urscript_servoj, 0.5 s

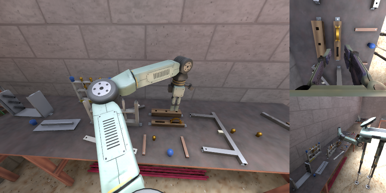R joints -35 111 80 95 67 98 27, 709 -135 180, -1 0 -100, -100 -1 1, 38. Torso joints 570. Base. Head 4 35. Camera 245 7 558, 82 6 -57, 7 -100 0
servoj([-0.6186, 1.9442, 1.3983, 1.6512, 1.1765, 1.7031, 0.4671])
rq_move(174)
set_torso([0.570])
set_base([0.000, 0.000, 0.0000])
set_head([0.0719, 0.6024])

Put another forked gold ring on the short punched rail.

servoj([-0.5333, 1.8783, 1.4940, 1.6795, 1.2530, 1.6066, 0.3940])
set_base([0.000, 0.000, -0.0002])
